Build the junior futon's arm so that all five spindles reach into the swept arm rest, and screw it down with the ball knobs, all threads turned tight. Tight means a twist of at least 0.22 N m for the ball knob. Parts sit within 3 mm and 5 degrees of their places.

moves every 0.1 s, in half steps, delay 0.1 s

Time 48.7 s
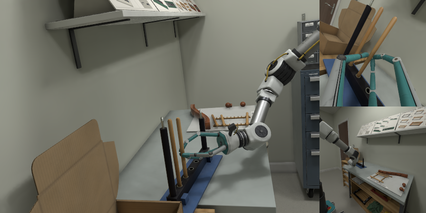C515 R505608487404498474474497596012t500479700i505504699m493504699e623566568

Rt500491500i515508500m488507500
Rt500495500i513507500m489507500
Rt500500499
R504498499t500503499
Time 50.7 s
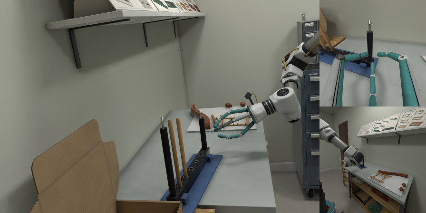C515 R546612543408537513531547583033t500477699i520512699m480511699e657564608

R537496650457544465500
R535496651459544465500
R533496651459544465500
R532496653459544465500
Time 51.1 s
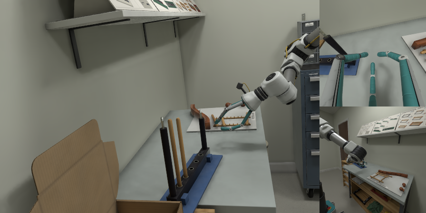C515 R553614568422558522558555560034t500477700i520512699m480512700e665553620

R530496655459544467500
R528496656462544469500
R528496658462542471500
R528498660462542471500
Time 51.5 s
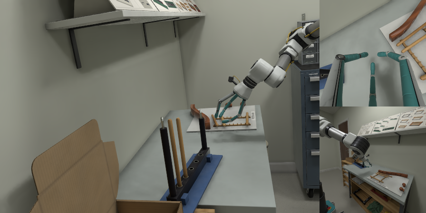C515 R558615593440576524579553531034t500477700i520512699m480512700e672539629

R527498664464540472500
R527498664464540472500
R527502666466538474500
R527508662467536476500
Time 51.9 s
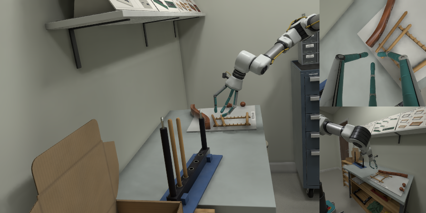C515 R563616619457588519590543503034t500477700i520512699m480512700e677527634

R524522642471532479500
R517532617476528483500
R510538575482520488500
R502534544
